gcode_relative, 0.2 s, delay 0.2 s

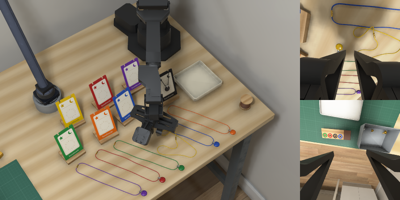R 396 -471 200, -2 -2 -100, -6 100 -1, 66. L 383 153 54, -1 3 -100, 94 35 0, 17. Camera 1006 -452 1454, -42 40 -81, 70 71 -2

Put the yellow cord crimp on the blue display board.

T2 G91 G1 X16.0 Y18.3 Z-4.1 A-0.6 B-0.5 C5.9 S16.7
